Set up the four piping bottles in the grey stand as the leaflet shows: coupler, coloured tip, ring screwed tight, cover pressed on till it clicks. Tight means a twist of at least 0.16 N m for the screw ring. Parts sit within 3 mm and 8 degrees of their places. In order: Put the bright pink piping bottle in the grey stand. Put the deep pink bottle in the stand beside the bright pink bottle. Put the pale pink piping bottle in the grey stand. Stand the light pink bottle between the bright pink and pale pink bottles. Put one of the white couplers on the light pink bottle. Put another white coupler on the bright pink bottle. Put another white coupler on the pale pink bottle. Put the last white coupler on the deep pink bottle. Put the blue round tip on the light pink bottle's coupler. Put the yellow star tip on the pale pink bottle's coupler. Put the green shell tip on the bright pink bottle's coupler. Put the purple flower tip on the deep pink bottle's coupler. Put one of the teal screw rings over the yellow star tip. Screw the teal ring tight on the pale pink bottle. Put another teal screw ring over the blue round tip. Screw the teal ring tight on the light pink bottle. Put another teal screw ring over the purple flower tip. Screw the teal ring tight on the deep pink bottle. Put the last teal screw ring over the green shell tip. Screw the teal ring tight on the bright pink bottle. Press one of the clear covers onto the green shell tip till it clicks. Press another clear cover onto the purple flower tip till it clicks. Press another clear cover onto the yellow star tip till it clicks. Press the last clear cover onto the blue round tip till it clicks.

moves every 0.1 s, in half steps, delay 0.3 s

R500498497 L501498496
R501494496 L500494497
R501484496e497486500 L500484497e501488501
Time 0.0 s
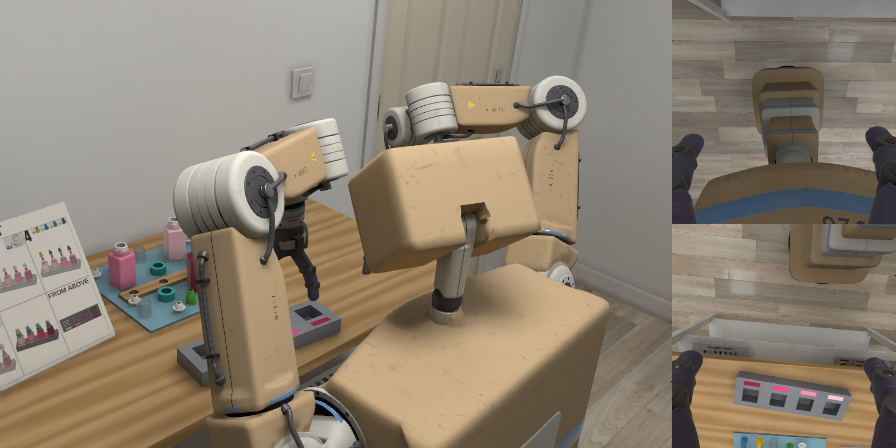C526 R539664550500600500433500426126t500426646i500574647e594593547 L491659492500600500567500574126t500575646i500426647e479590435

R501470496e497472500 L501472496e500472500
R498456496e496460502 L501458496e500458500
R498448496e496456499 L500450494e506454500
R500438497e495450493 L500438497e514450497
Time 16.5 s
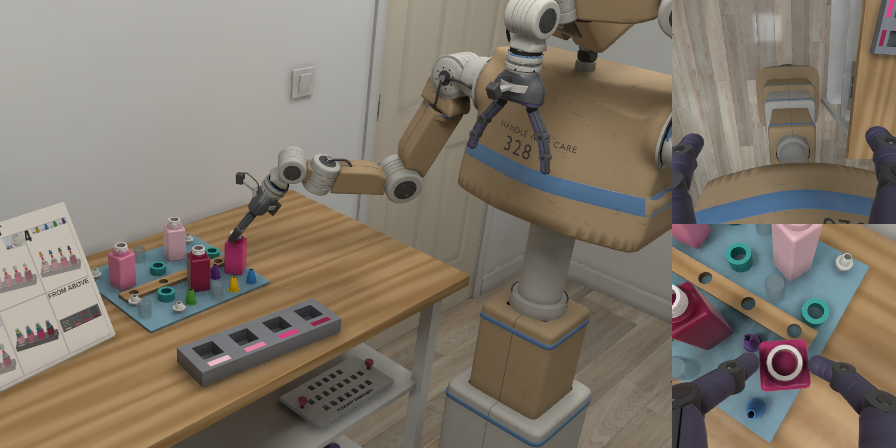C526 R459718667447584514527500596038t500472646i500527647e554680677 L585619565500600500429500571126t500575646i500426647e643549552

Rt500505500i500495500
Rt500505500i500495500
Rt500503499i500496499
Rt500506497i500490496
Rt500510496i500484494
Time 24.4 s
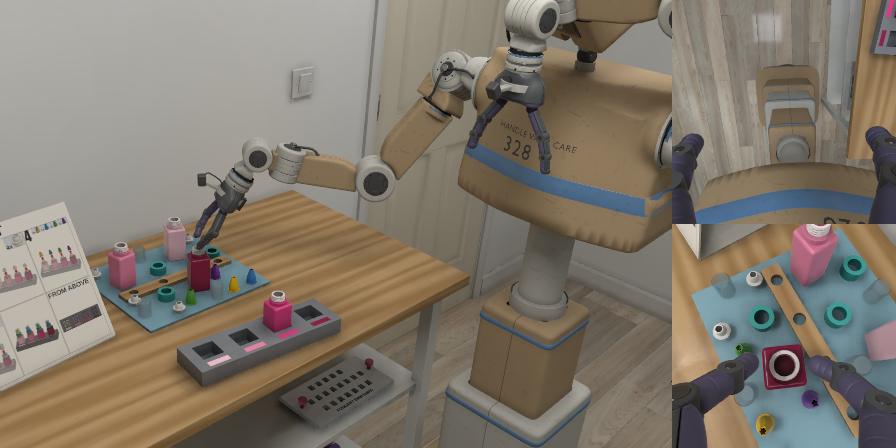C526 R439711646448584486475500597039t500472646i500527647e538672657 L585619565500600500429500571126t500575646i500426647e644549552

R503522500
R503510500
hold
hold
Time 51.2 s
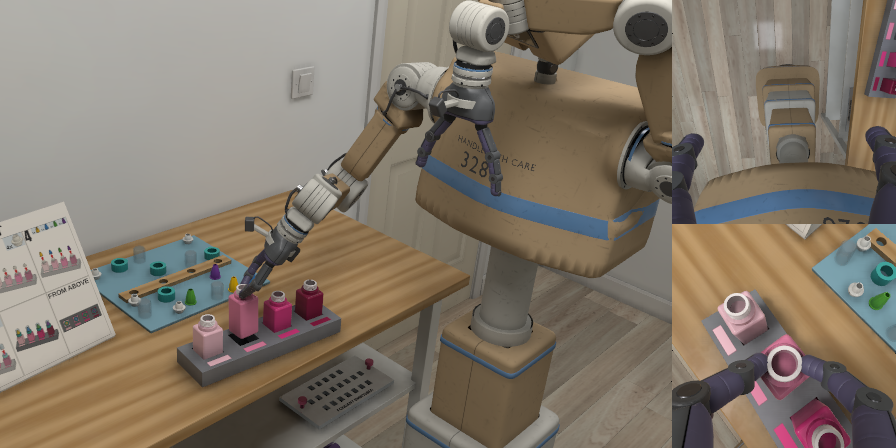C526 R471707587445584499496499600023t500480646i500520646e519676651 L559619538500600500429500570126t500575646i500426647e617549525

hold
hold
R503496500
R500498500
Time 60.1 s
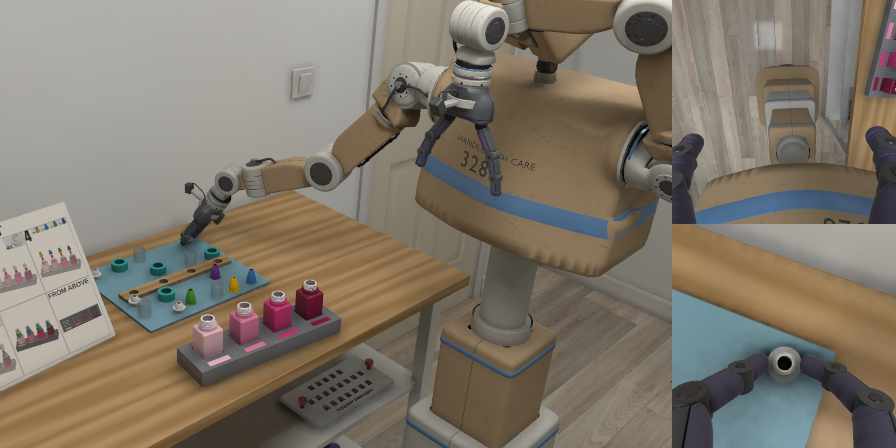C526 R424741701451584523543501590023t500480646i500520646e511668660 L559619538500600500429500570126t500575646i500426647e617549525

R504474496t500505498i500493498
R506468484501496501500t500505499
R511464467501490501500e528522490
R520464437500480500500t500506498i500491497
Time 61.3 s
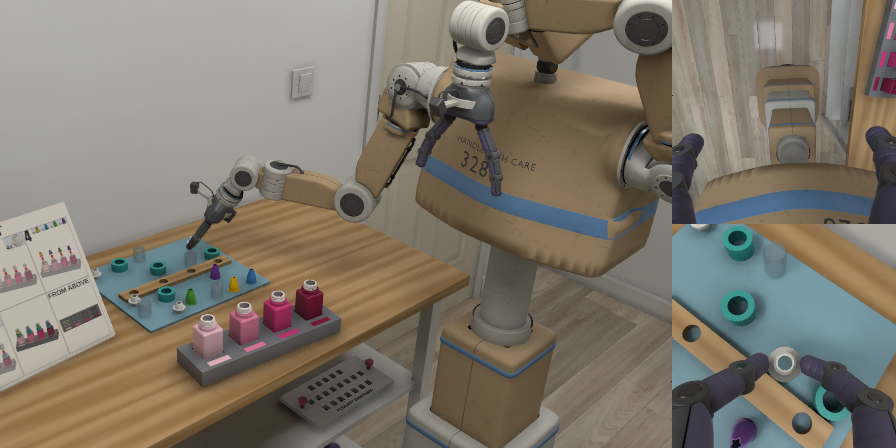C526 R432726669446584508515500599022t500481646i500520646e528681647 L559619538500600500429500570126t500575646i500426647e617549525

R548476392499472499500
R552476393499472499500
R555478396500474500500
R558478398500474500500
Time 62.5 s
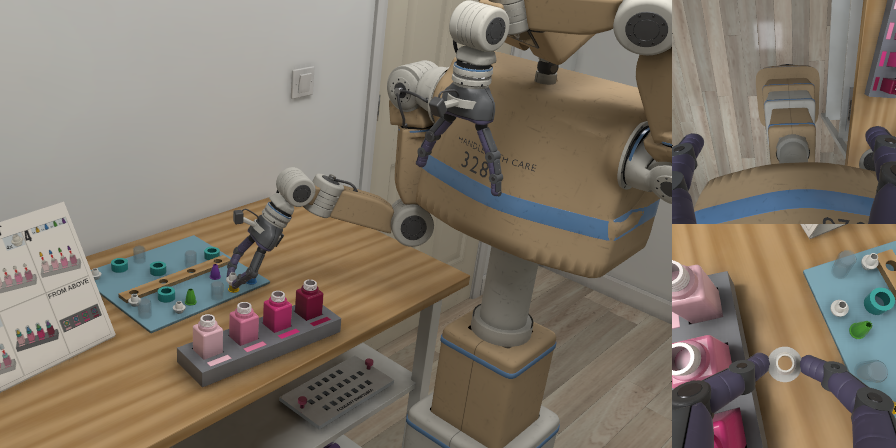C526 R465714606450584479460499592022t500481646i500520646e556685628 L559619538500600500429500570126t500575646i500426647e617549526

R535496462499488499500
R520498478e503498494
Rt500508497i500487496
R503498497500498500500t500504499i500492498
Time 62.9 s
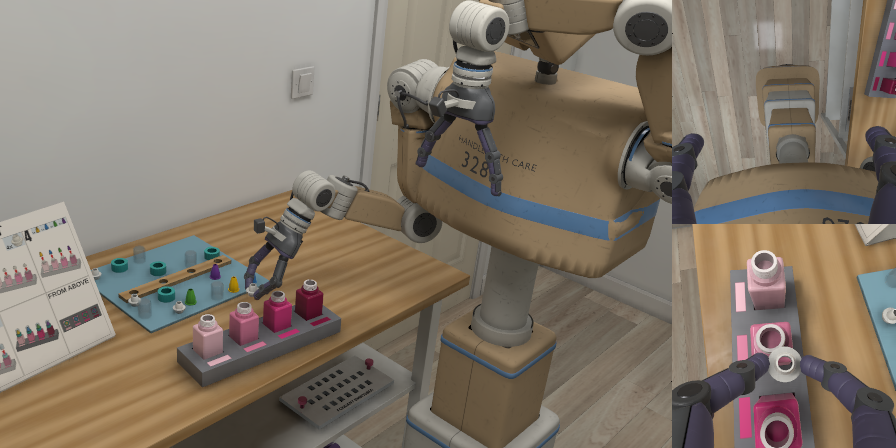C526 R475711592454584472448500585022t500481646i500520646e560685634 L559619538500600500429500570126t500575646i500426647e617549526

hold
R500496500
R490498493
R480500487
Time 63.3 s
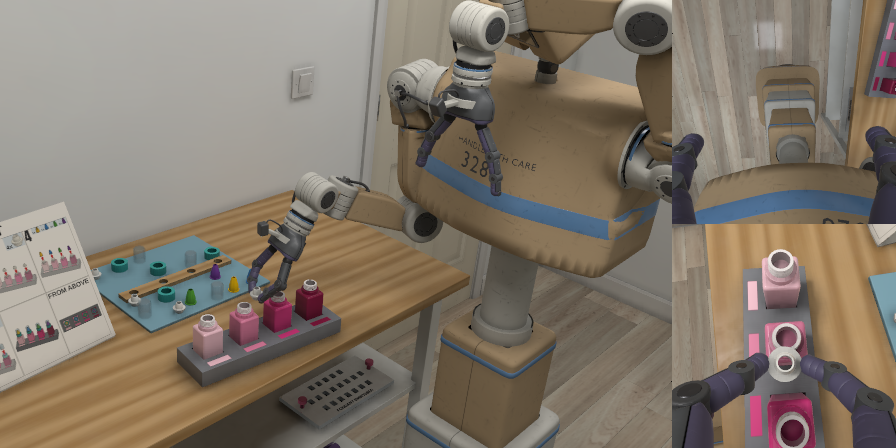C526 R477711590455584471446500584023t500480646i500520646e561685633 L559619538500600500429500570126t500575646i500426647e617549526

R474502484
R477502484
R487502491
R498502496499500501500
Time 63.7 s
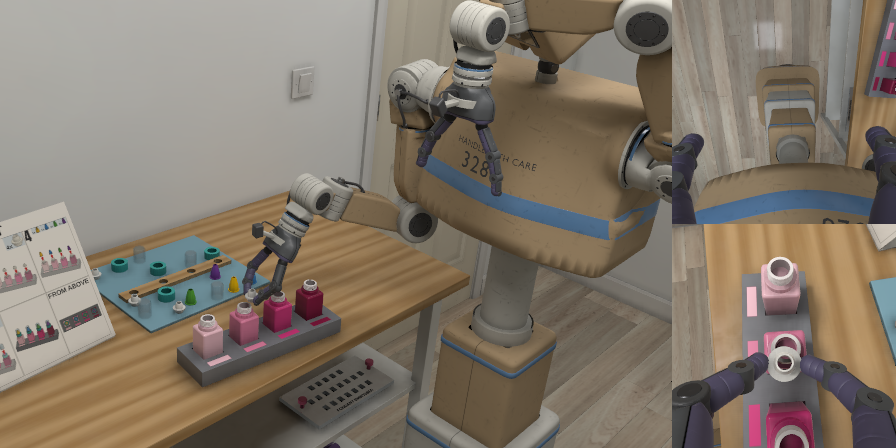C526 R474712588455584471446500584023t500480646i500520646e558685633 L559619538500600500429500570126t500575646i500426647e617549526

R503504500
R504508501
R503510500
R503510500
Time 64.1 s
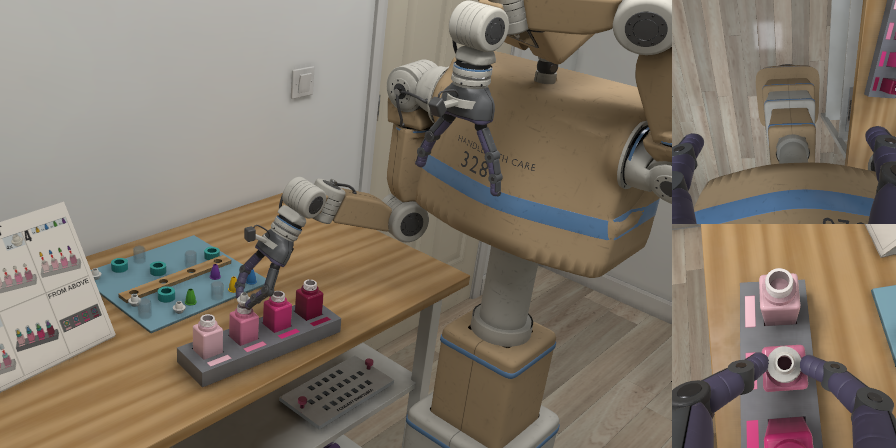C526 R471713587454584470446500584023t500480646i500520646e553685635 L559619538500600500429500570126t500575646i500426647e617549526

R503506500
R503502500
hold
R503500500t500507498i500490497
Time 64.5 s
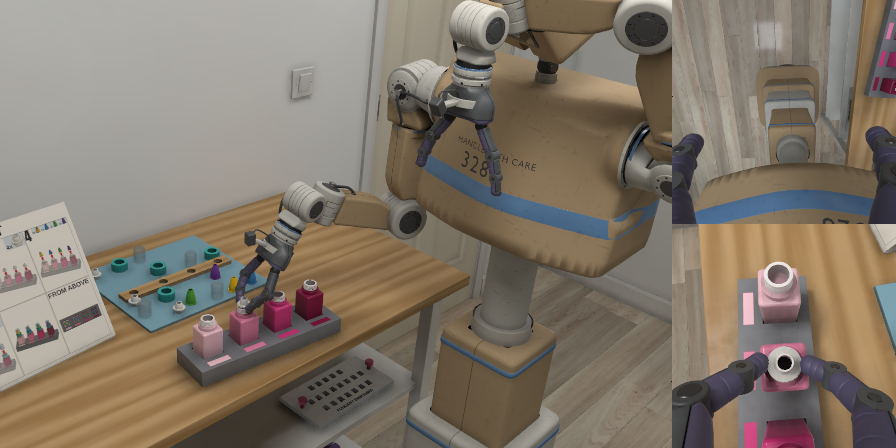C526 R471715587454584470446500584023t500480646i500520646e552685638 L559619538500600500429500570126t500575646i500426647e617549526

Rt500508497i500488496
Rt500509496i500486495
Rt500507497i500489496
Rt500502499i500496499
R504496501t500499500i500501500
Rt500496500i500503500
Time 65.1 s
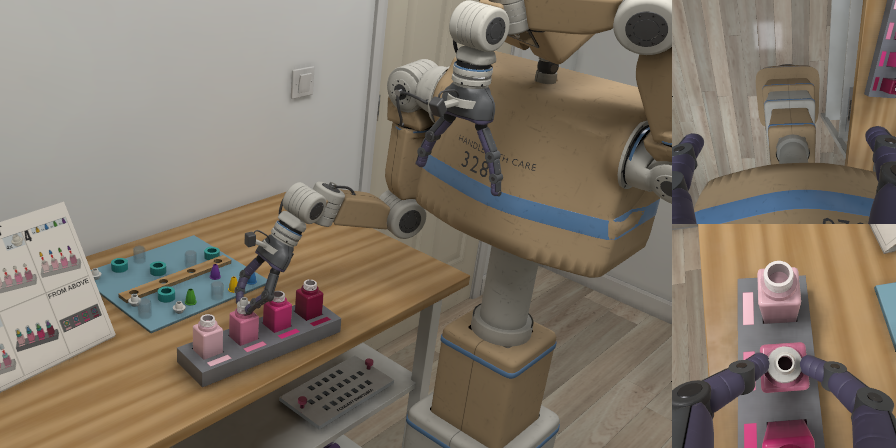C526 R471716587454584470446500584022t500481646i500520646e552685639 L559619538500600500429500570126t500575646i500426647e617549526

R503490500t500495500i500505500
R500472500t500494500i500506500
R494454503i500504501
R474460514503502497500
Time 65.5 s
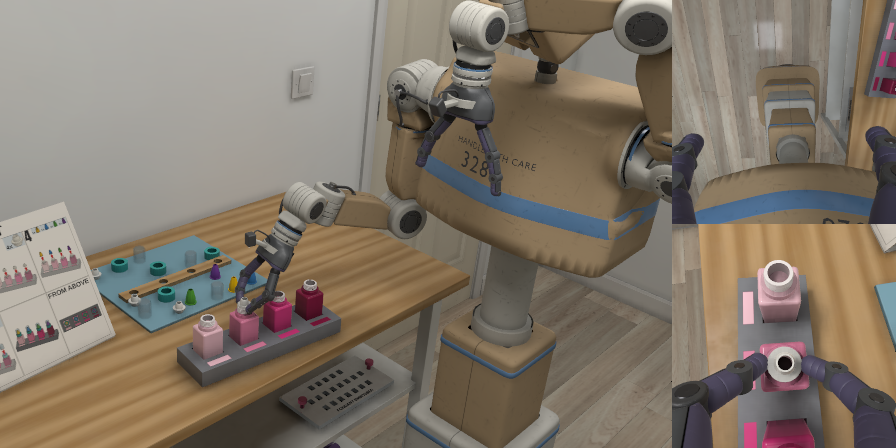C526 R471716587454584470446500584026t500479646i500521646e552685639 L559619538500600500429500570126t500575646i500426647e617549526

R450478528505506494500
R427506541507508490500
R417528552508508488500
R415542560508508488500
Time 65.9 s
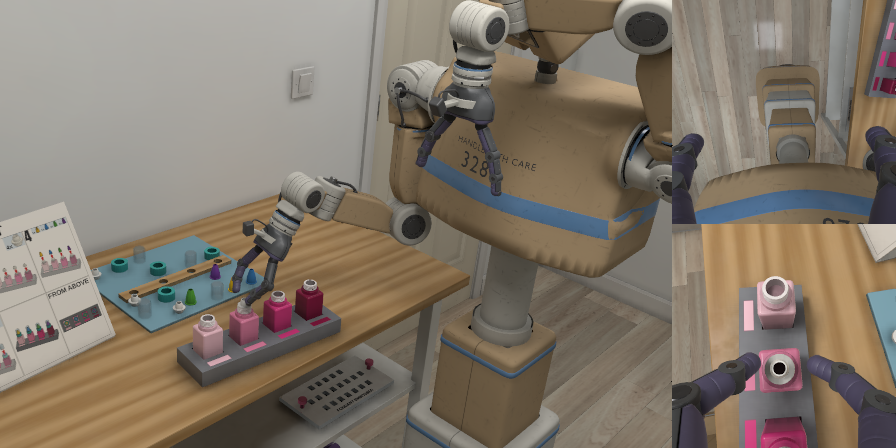C526 R469710588455584470446501584037t500473646i500527647e553684627 L559619538500600500429500570126t500575646i500426647e617549526

R419546564508508491500
R422550570509508490500
R431550572509508490500
R441548571507510490500
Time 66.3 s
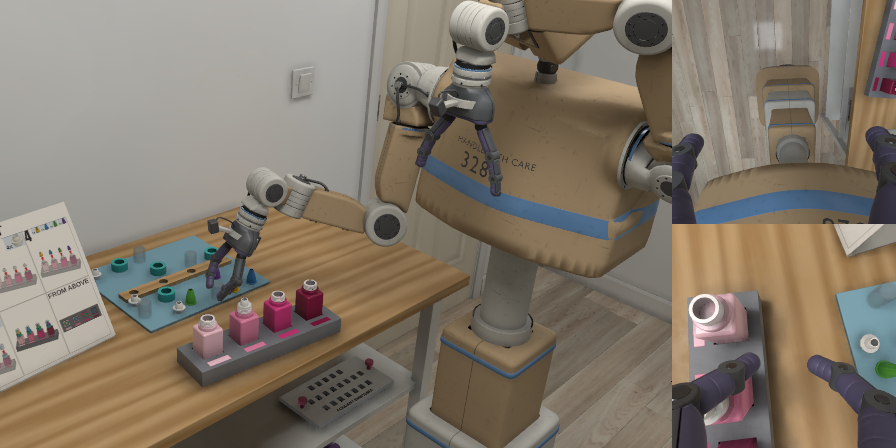C526 R453715597461589476450501587037t500473646i500527647e539682622 L559619538500600500429500570126t500575646i500426647e617549526

R452540562505508491500e437478542
R464530548505506494500
R479520535504504496500
R491508519
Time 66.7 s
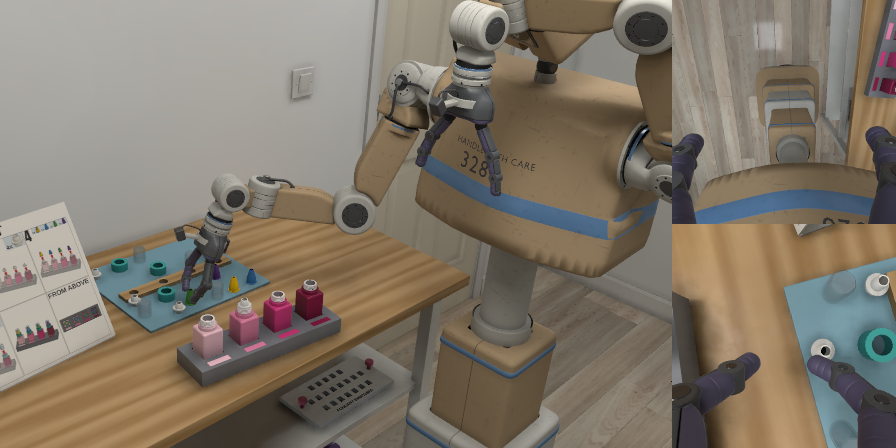C526 R438726611467593483455501589037t500473646i500527647e524679629 L559619539500600500429500570126t500575646i500426647e617549525

R499500507
hold
hold
R501516499
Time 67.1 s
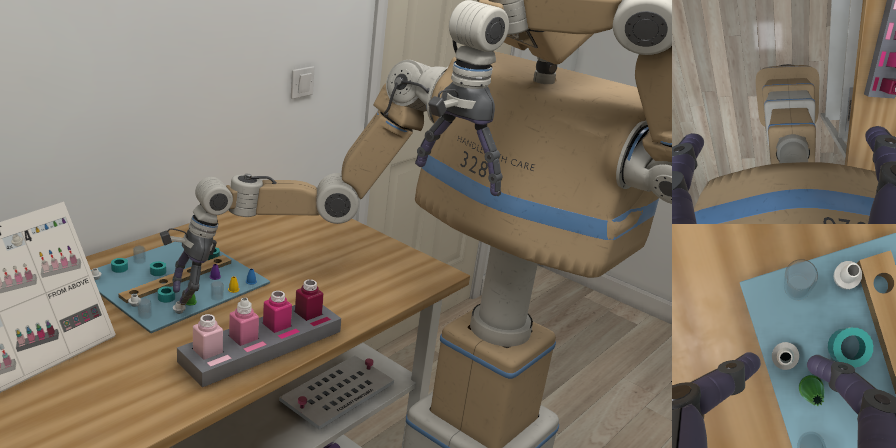C526 R432732619471595486458501591037t500473646i500527647e516676634 L559619539500600500429500570126t500575646i500426647e618549525

R500536500
R501542501
R501532501501502501500
R504516498
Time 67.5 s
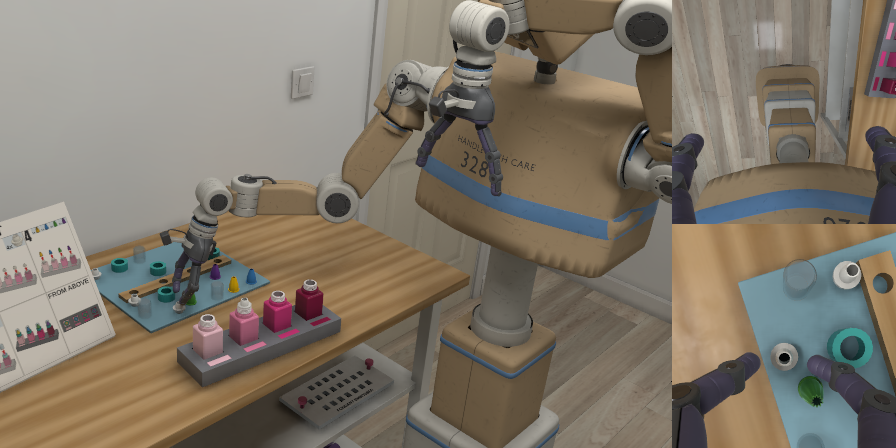C526 R432733619471595486458500591037t500473646i500527647e516676635 L559619538500600500429500570126t500575646i500426647e617549525

hold
hold
hold
R503498500i500499500
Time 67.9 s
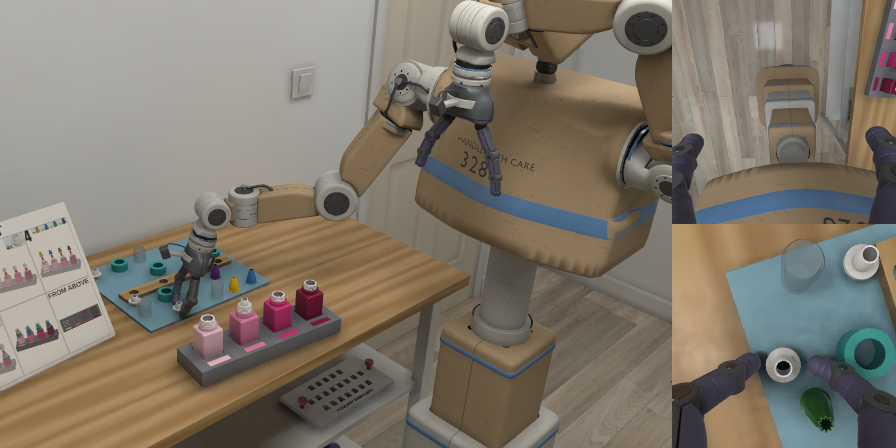C526 R432740619470595487459500591037t500473646i500526647e515675636 L559619538500600500429500570126t500575646i500426647e617549525

Re499498486
Re503500473
Re504500463
Re501498463
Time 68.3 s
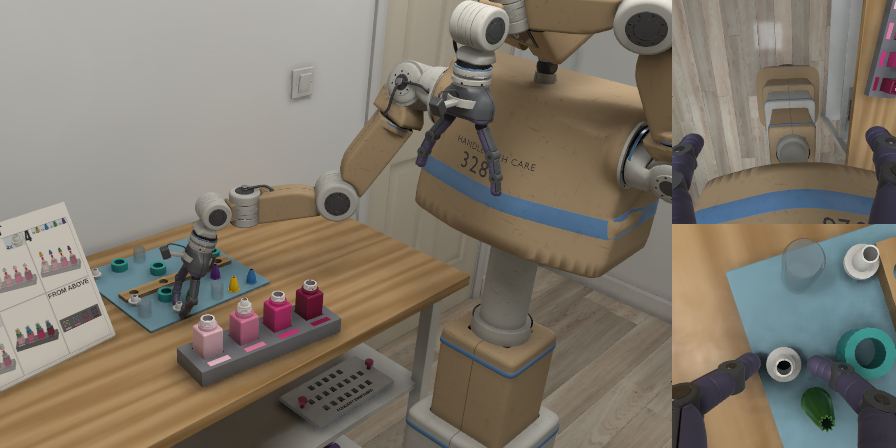C526 R432740619470595487459499591037t500473646i500526647e516675636 L559619538500600500429500570126t500575646i500426647e617549525

Rt500502501i500496500e497494465
Rt500504501i500495500
Rt500504500i500495500
Rt500506500i500495500
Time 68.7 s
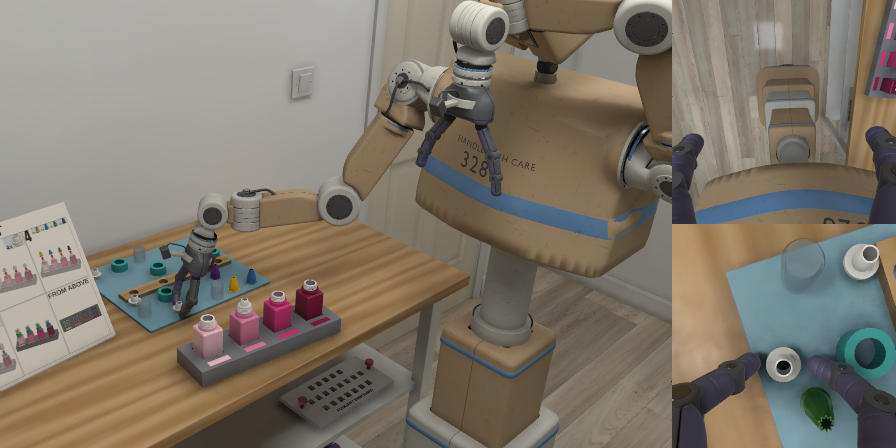C526 R432740619470595487459500591037t500473646i500526647e517676630 L559619538500600500429500570126t500575646i500426647e617549525

Rt500506500i500495500
Rt500501500i500495500
Rt500502500i500499500
Rt500506498i500493498
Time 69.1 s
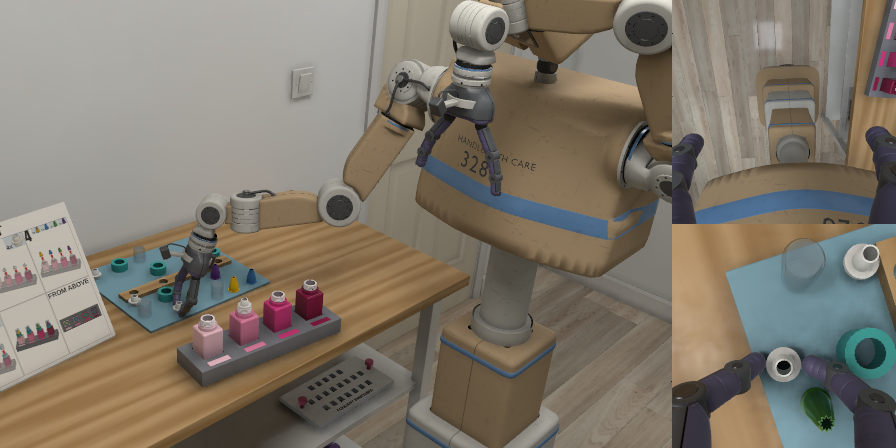C526 R432740619470595487459500591028t500477646i500521647e517675628 L559619539500600500429500570126t500575646i500426647e617549525

Rt500508497i500491497
R503494500i500492497
R501490501
R501484501t500507498i500491497
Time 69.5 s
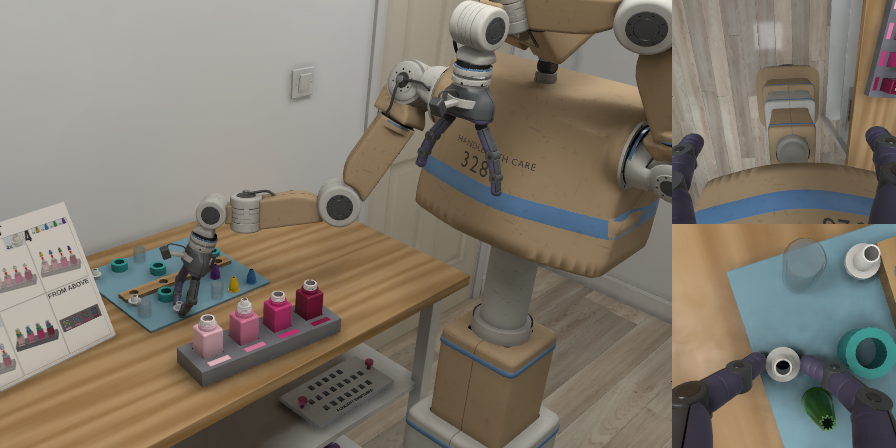C526 R432740619471595487459500591025t500478647i500519647e517675628 L559619538500600500429500570126t500575646i500426647e617549525

R503476500t500507498i500489496
R513468498t500508498i500487496
R524458495500498500500t500509497i500486495
R546454488t500510497i500485495
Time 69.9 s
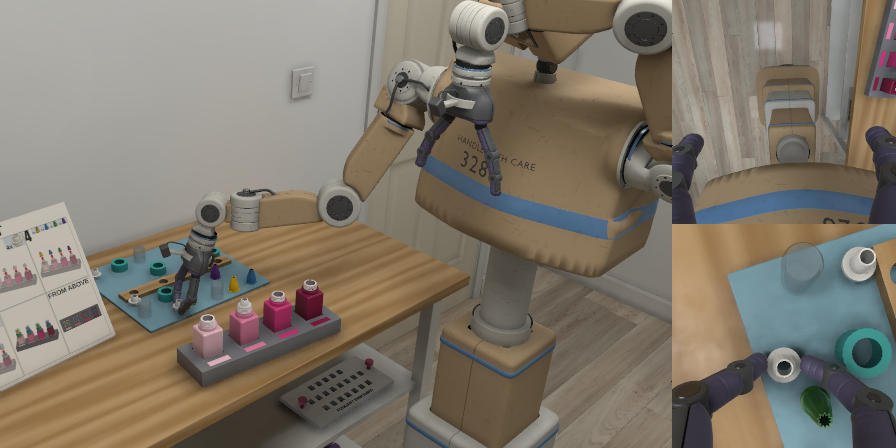C526 R432739619470595487459500591023t500480646i500520646e517675628 L559619539500600500429500570126t500575646i500426647e617549525

R569450481500496500500t500511496i500484494
R587450476500494500500t500512496i500482494
R592452476500494500500t500513496i500481493
R594452475500494497500
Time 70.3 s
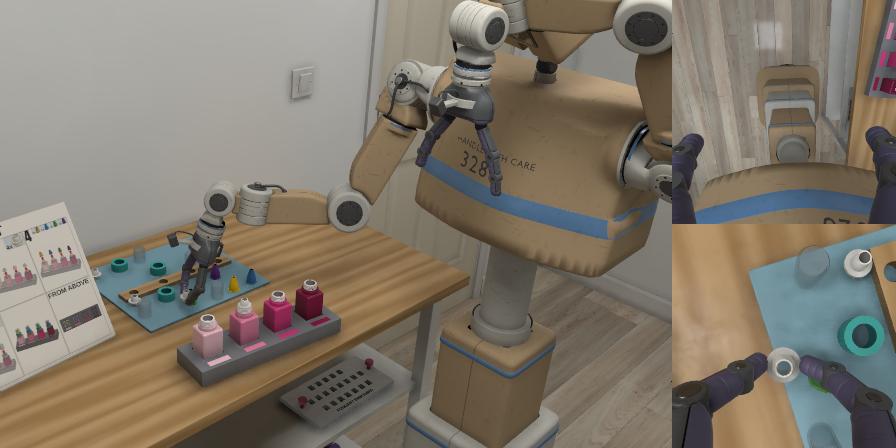C526 R438731617470595487458500591023t500480646i500519646e522678627 L559619538500600500429500570126t500575646i500426647e617549525

R597452474500494497500
R594454475
R594454475499496499500
R594456475499494499500
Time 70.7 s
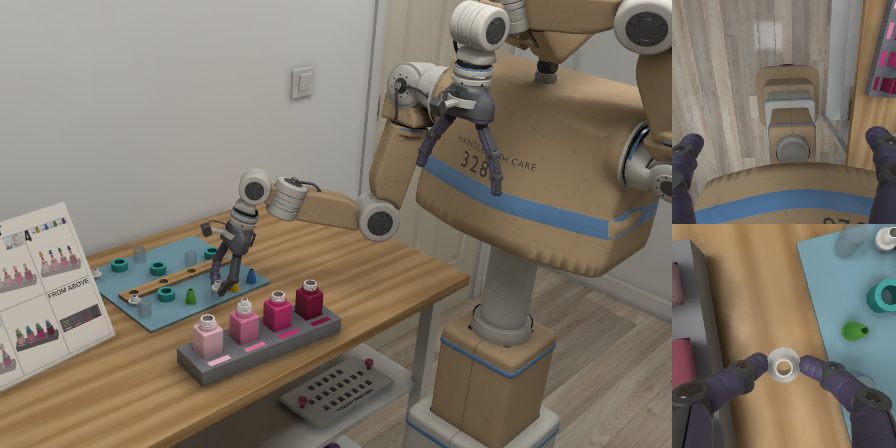C526 R456721612470594486454499589022t500480646i500519646e537683629 L559619538500600500429500570126t500575646i500426647e617549525

R597460474500494497500
R591474478500494497500
R581490479
R564500483499496499500
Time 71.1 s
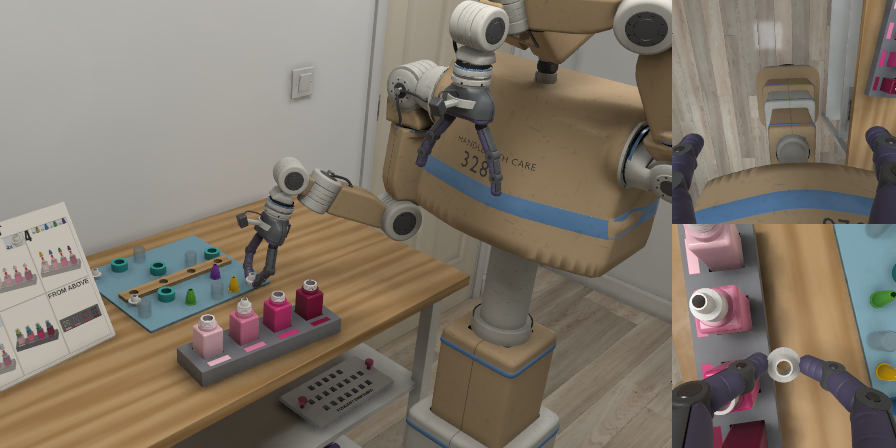C526 R475712607471594484451499587022t500480646i500519646e549685636 L559619538500600500429500570126t500575646i500426647e617549525

R543504488
R525504493
hold
R504498498
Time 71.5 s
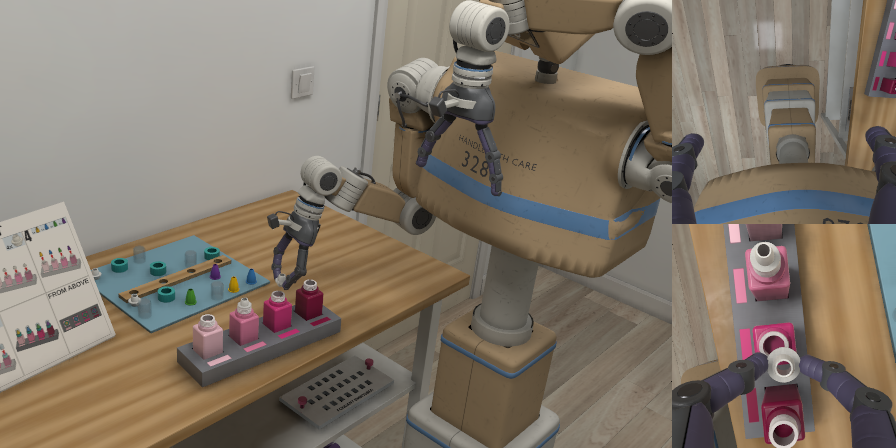C526 R490710603472594484449499586022t500480646i500519646e558685643 L559619538500600500429500570126t500575646i500426647e617549526

hold
hold
R496498496
R485500489
R481502485
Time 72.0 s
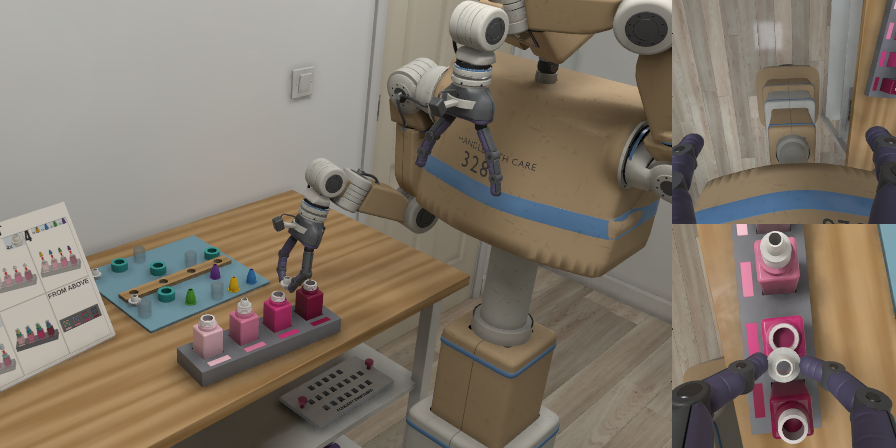C526 R491711602472595483448500586022t500480646i500519646e560684645 L559619538500600500429500570126t500575646i500426647e617549526

R482502487
R490502491
R497502497
R503504500
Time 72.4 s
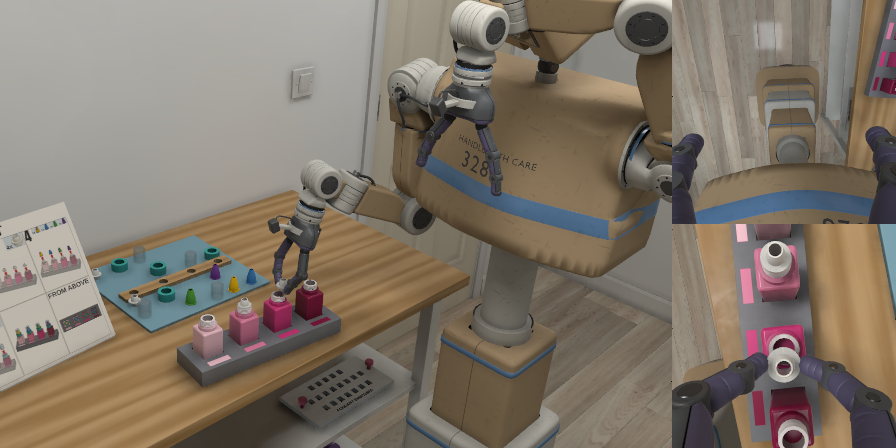C526 R489712601472595483448500586022t500480646i500519646e557685643 L559619538500600500429500570126t500575646i500426647e617549526

R504508501
R503510500
R503510500
R503508500
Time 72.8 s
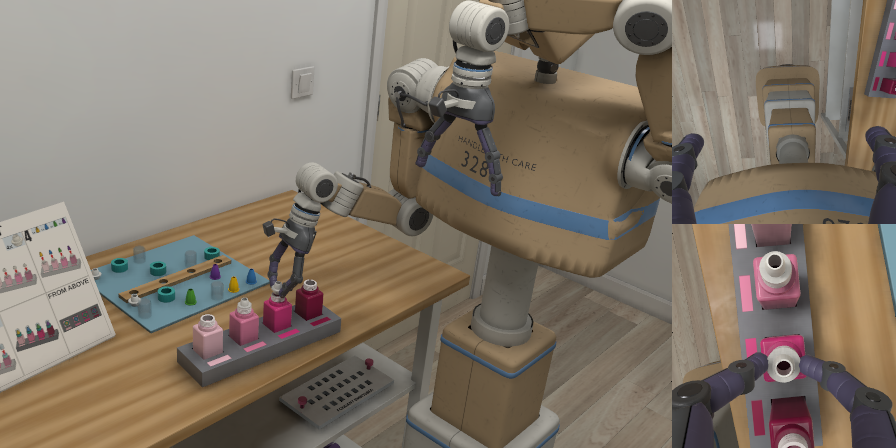C526 R487713599472595483448500586022t500480646i500519646e556685642 L559619538500600500429500570126t500575646i500426647e617549525

R503504500
hold
hold
Rt500508497i500488496
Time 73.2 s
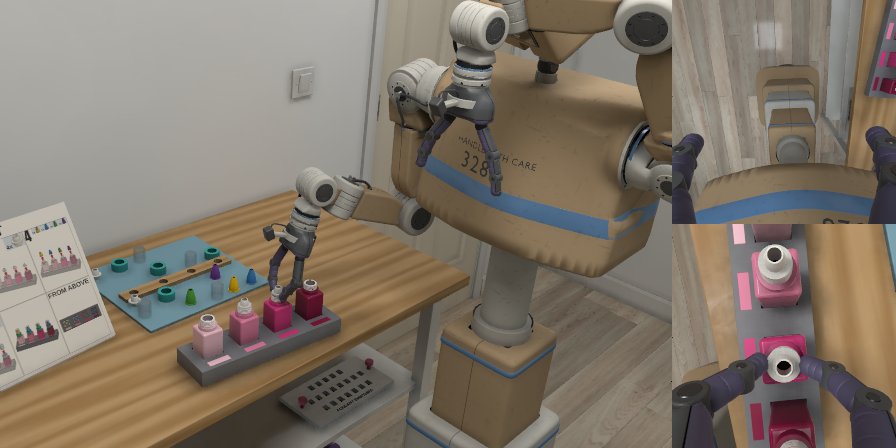C526 R487715599472595483448500586022t500480646i500519646e557685643 L559619538500600500429500570126t500575646i500426647e617549525

R503498500t500501500i500498500
R503496500t500498500i500502500
R503492500t500496500i500503500
R501472501t500494500i500506500
R499454504t500495500i500506500
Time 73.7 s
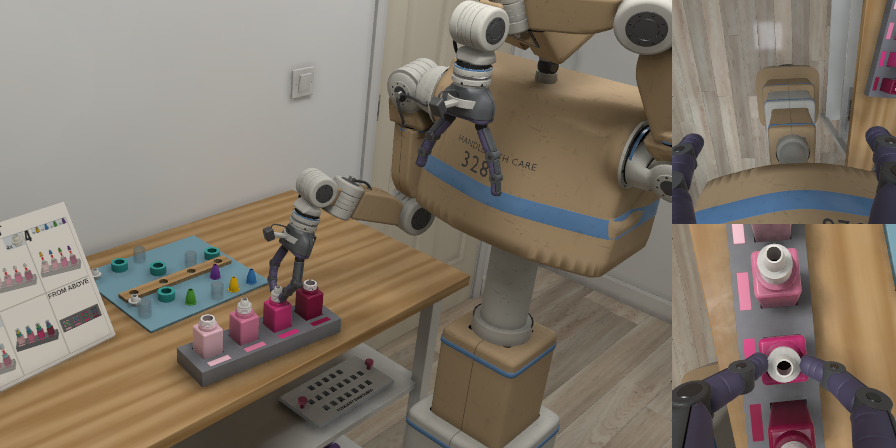C526 R487716599472595483448500586023t500480646i500520646e557685643 L559619538500600500429500570126t500575646i500426647e617549525

R482456516500512500500i500504500
R462476530501528499500
R438502547501542499500
R425522559501552501500
